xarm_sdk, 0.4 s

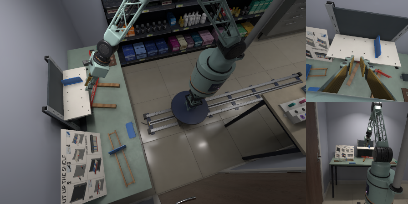R 0 -979 322, 1 -59 -81, -100 -1 -1, 26. Base. Camera 613 -738 1121, -43 15 -89, 29 96 2
arm.set_servo_cartesian([0.1, -978.6, 322.5, -179.2, -36.4, -89.9])
arm.set_gripper_position(126)
base.move(0.0, 0.0, 0.0)

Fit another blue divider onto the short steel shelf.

arm.set_servo_cartesian([89.9, -929.9, 290.2, -179.3, -34.7, -88.3])
base.move(0.0, 0.2, 0.0)
